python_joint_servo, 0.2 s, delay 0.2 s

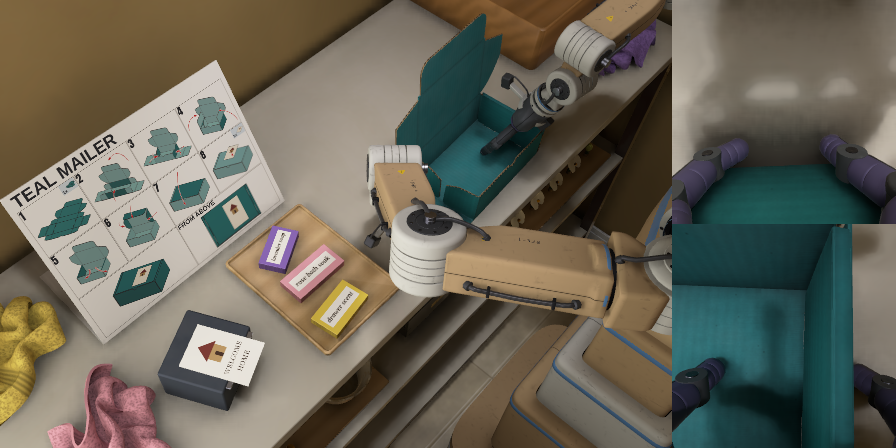R joints 90 5 -112 90 -63 -25 -99, 465 -92 18, 43 2 -90, 5 -100 0, 86, tips 0 -50 146, 0 53 147. L joints 88 36 -108 83 -52 12 -37, 454 210 18, 6 -38 -92, 100 8 3, 50, tips 0 34 146, 0 -33 147. Torso joints 537. Base. Camera 6 889 1150, 39 -43 -81, -73 -69 1
right.servo_j([1.577, 0.095, -1.961, 1.565, -1.107, -0.445, -1.734])
right.gripper.move(0.086)
right.move_thumb(0.000, -0.050, 0.146)
right.move_index(0.000, 0.053, 0.147)
left.servo_j([1.536, 0.633, -1.878, 1.443, -0.904, 0.218, -0.645])
left.gripper.move(0.050)
left.move_thumb(0.000, 0.034, 0.146)
left.move_index(0.000, -0.033, 0.147)
torso.move(0.537)
base.move(0.000, 0.000, 0.000)

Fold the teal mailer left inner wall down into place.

right.servo_j([1.563, 0.056, -1.977, 1.517, -1.125, -0.438, -1.735])
right.gripper.move(0.095)
right.move_thumb(0.000, -0.060, 0.146)
left.servo_j([1.573, 0.674, -1.849, 1.600, -0.905, 0.074, -0.576])
left.gripper.move(0.049)
left.move_thumb(0.000, 0.033, 0.147)
